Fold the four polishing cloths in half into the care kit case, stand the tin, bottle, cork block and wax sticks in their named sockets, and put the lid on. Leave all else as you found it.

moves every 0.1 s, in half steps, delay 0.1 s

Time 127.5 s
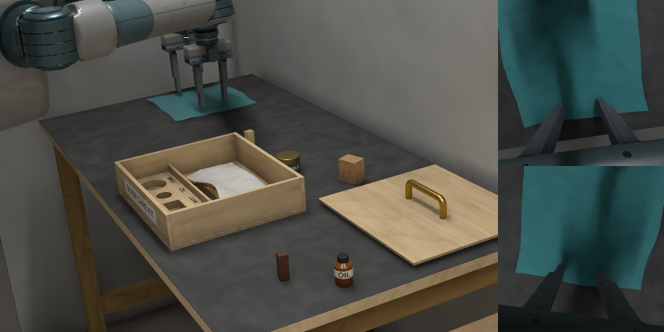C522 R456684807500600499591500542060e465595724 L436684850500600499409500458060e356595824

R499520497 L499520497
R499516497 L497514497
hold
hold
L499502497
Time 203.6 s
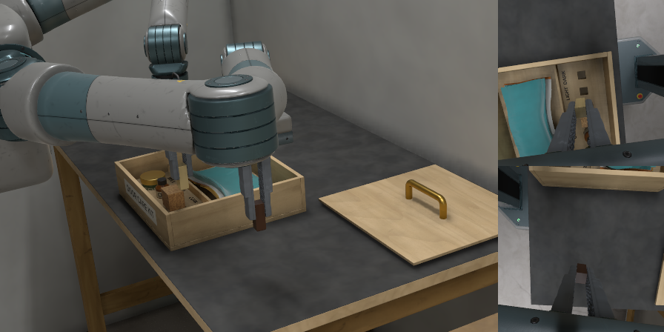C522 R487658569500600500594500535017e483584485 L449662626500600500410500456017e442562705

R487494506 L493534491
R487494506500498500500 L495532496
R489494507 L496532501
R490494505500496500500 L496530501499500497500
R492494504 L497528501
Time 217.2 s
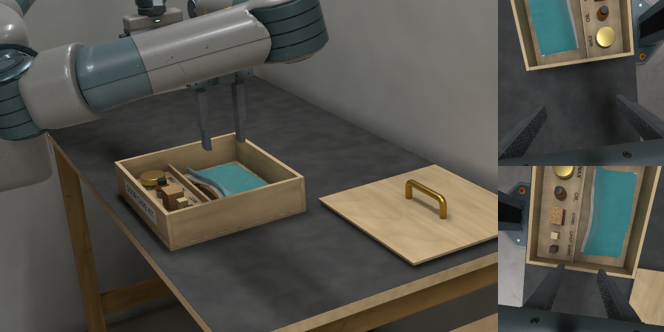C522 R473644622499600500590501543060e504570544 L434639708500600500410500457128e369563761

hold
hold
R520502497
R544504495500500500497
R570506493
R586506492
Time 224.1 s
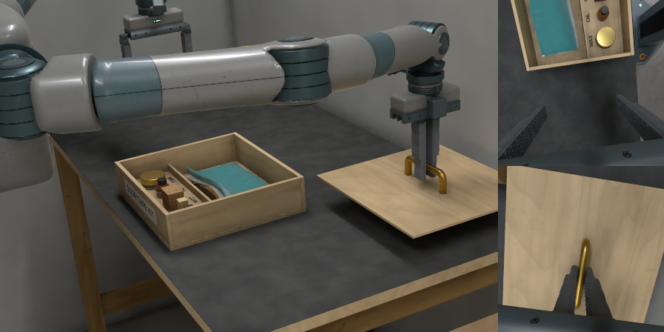C522 R568667617500600500590500544013e506592559 L434639708500600500410500457128e369563761

R482444502
R479446505
R477450505
R475456506
R470466506
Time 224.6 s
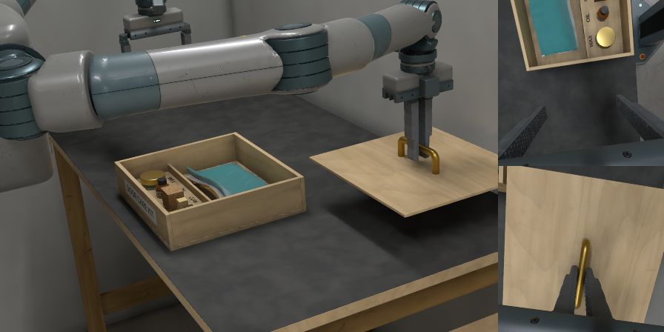C522 R565657618500600500590500543013e506586556 L434639708500600500410500457128e369563761

R463474508
R456480510
R446484515
R436486518
R424486522
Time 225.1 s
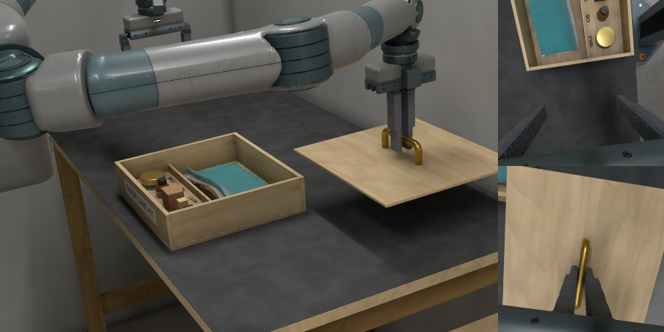C522 R557653621500600500590500543013e506583552 L434639708500600500410500457128e369563761

R415486525e498486487
R407486528e499488491
R402486531e499486497
R398488531e499490502
R396490531e499490504
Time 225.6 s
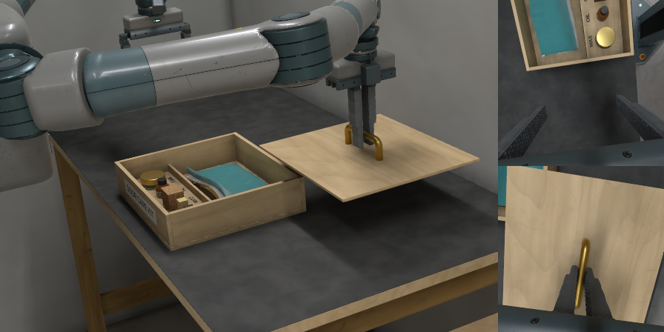C522 R538652627500600500590500543013e506580548 L434639708500600500410500457128e369562761

R398490531e499494508
R399490532e499492515
R404490532e500492519
R407492528e499490525
R410494525
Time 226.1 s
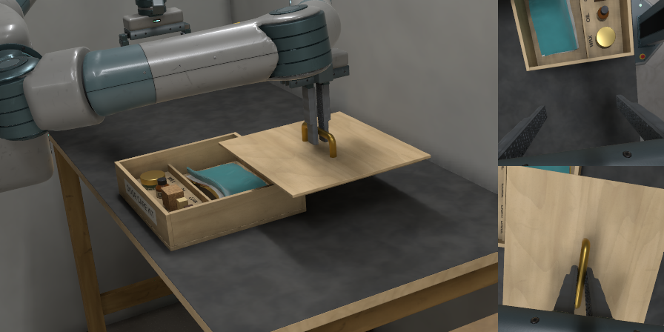C522 R517651634500600500590500543013e506578549 L434639708500600500410500457128e369563761

R412494526
R410494525
R410494527
R408496527
R405496528
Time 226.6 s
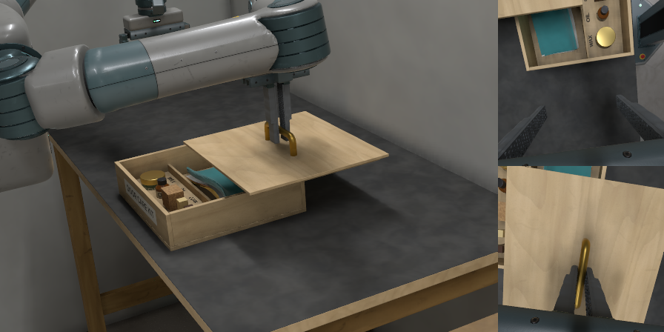C522 R498651640500600500590500543013e505576554 L434639708500600500410500457128e369563761

R405496528
R406496526
R410498525
R415498525e492492552
R422498523e492496552
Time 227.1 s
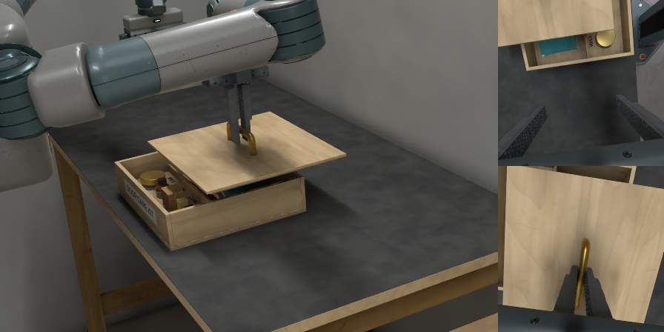C522 R478652646500600500590500543013e504576564 L434639708500600500410500457128e369562761

R427498521e491494548
R434498517e490496545
R444500514
R458500511
R468500508
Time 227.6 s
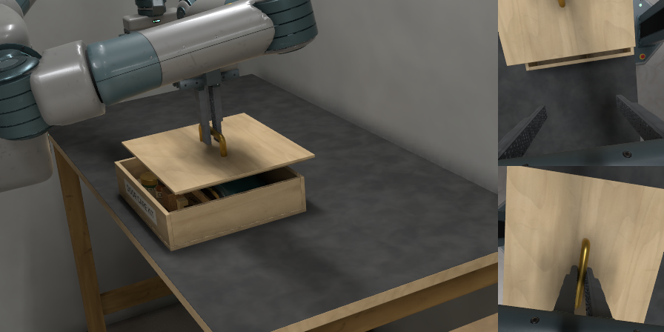C522 R464653650500600500590500543013e502574575 L434639708500600500410500457128e369563761

R478502503
R485504501
R489508500
R491510501
R494514500
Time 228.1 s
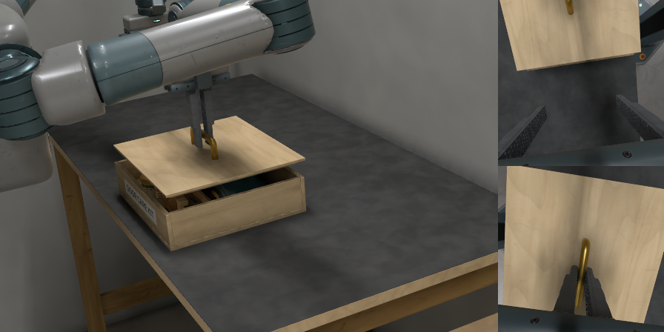C522 R460655652500600500590500544013e502575579 L434639708500600500410500457128e369563761

R494514498
R494512498
R494506498
R496500499
hold
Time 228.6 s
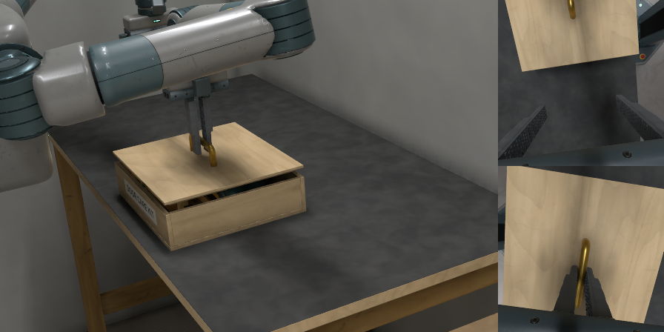C522 R459659652500600500590500544013e502578580 L434639708500600500410500457128e369563761

hold
R499498497
R499500496
R499504496
R499506496
R499508497
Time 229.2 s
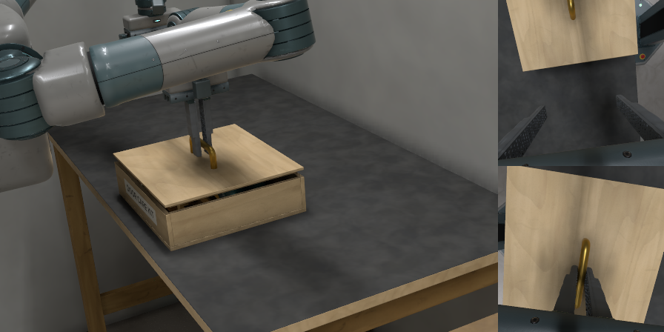C522 R459660652500600500590500544013e502579580 L434639708500600500410500457128e369563761

R499508497
R499506497
R497504497
hold
hold
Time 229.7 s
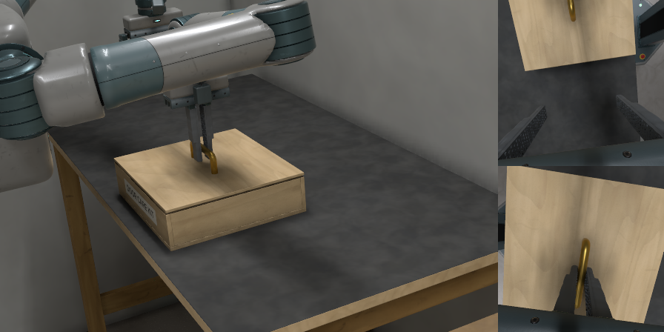C522 R459663652500600500590500544013e502581580 L434639708500600500410500457128e369563761

R499494497
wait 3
R499496497
R499498497
R499500497
R499500497
hold
hold
R499504497500502500510
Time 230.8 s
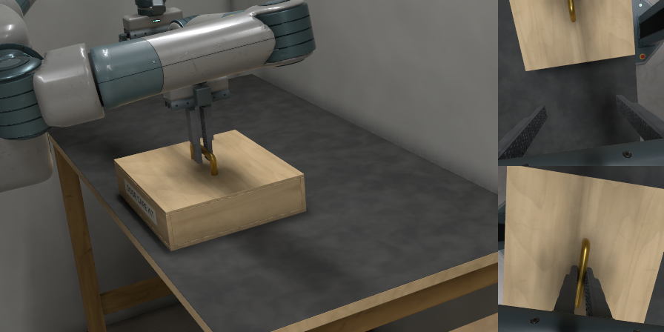C522 R459664652500600500590500544013e502581580 L434639708500600500410500457128e369563761

R499502497500502500506
hold
hold
R499498496500500500520
R499496496
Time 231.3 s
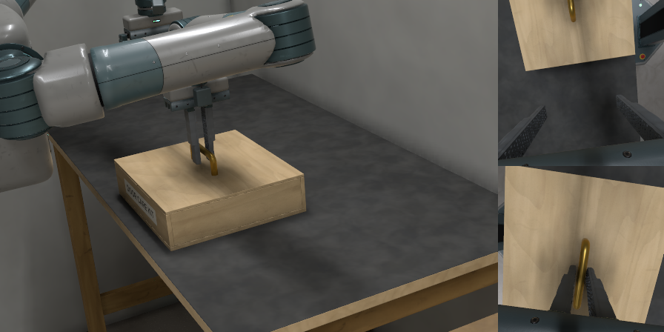C522 R459664652500600500590500543019e502582581 L434639708500600500410500457128e369563761

R499492496500500500519
R499484497
R499476497500500500508
R499466497
R499456497500500500507
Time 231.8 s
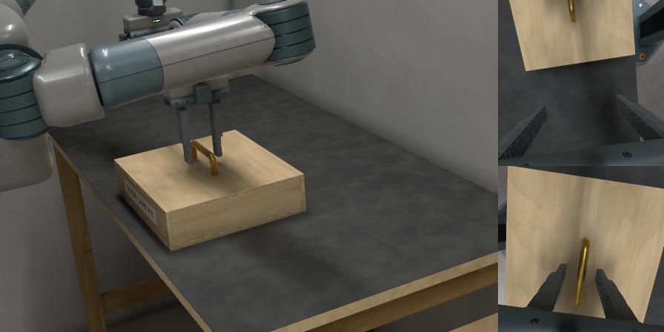C522 R459662652500600499590501543055e502580580 L434639708500600500410500457128e369563761

R499450497
R499446497502500501508
R499448497e496466494
R500448494500500500510
R502450488
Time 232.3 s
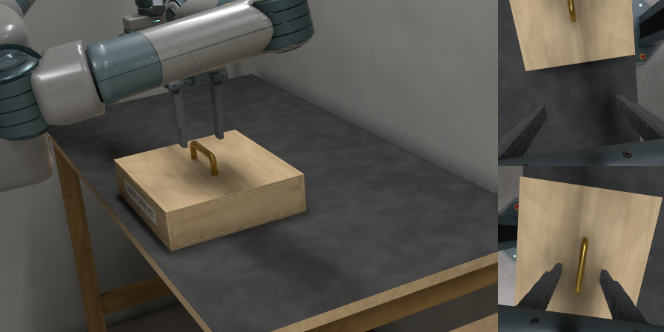C522 R459652652499600500590500543070e501574579 L434639708500600500410500457128e369563761

R506450477500498500509
R511448464
R516446450500500500510
R519446441500500500500
R521448435500500500510
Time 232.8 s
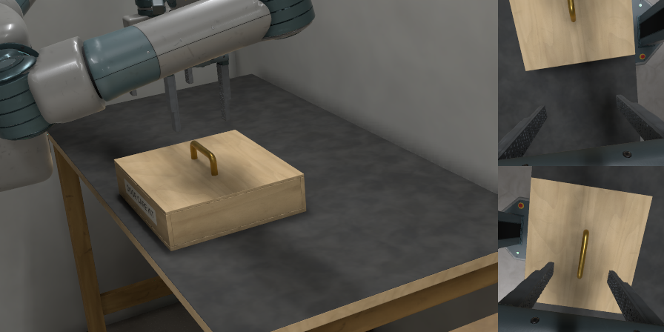C522 R461641647499600500590500543099e501567572 L434639708500600500410500457128e369562761

R522450432
R522452432498500499509
R521456435
R518462445500500500510e496480439
R514470454
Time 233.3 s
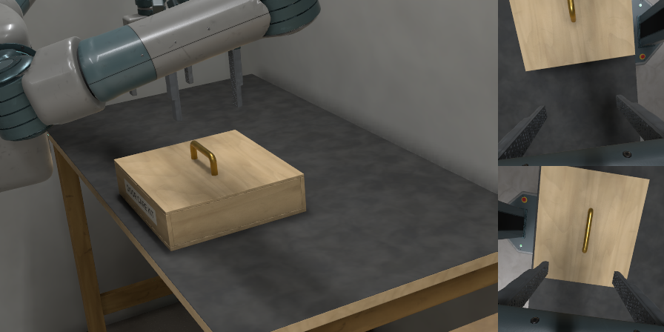C522 R466631633500600500590500543118e502562557 L434639708500600500410500457128e369563761

R510476467500500500500
hold
R501494492
hold
hold
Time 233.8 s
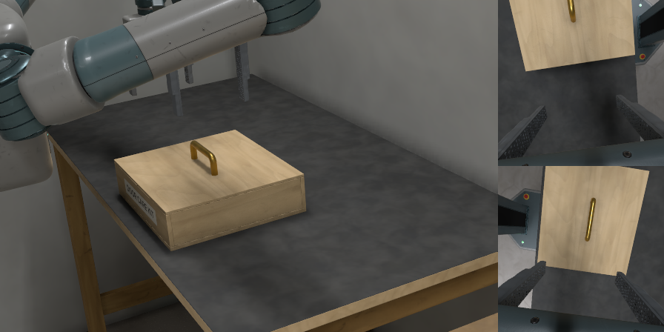C522 R468627627500600500590500544128e502560549 L434639708500600500410500457128e369562761

hold
hold
hold
hold
hold
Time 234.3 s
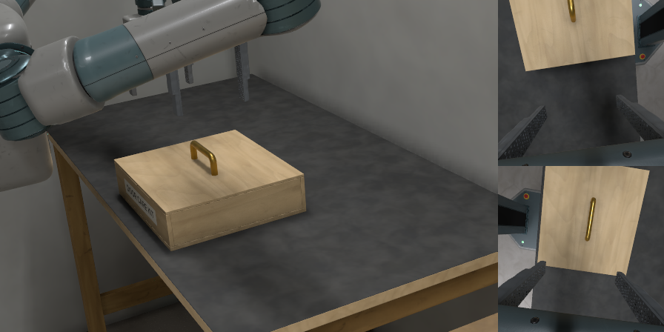C522 R468627627500600500590500543128e502560549 L434639708500600500410500457128e369562761

hold
hold
hold
hold
hold
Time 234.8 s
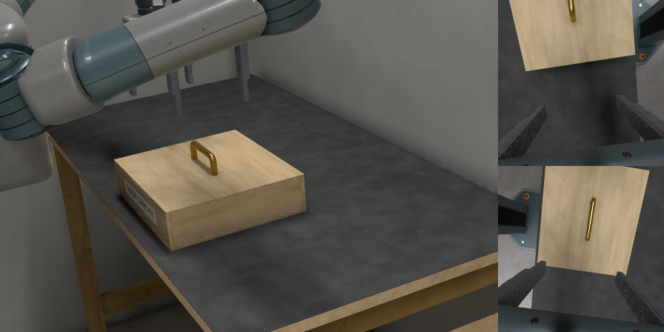C522 R468627627500600500590500543128e502560549 L434639708500600500410500457128e369562761

done
